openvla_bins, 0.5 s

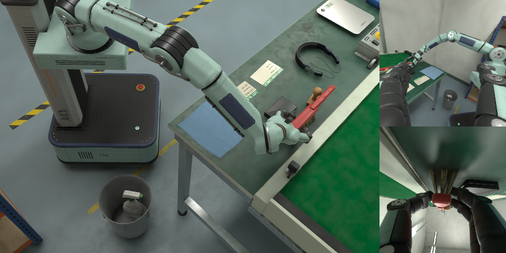R 369 -5 1293, 56 -14 82, -71 -58 39, 32, tips 0 -31 177, 15 21 178, -15 26 178. L 144 -597 1352, -20 84 -50, -94 -30 -13, 152, tips 0 92 177, 15 -91 178, -15 -91 178. Camera 1848, 4 -56 -83

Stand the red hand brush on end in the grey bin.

128 128 128 128 128 128 30 128 137 126 128 120 126 128 121 126 128 128 128 128 128 128 255 128 128 128 128 128 128 128 128 128
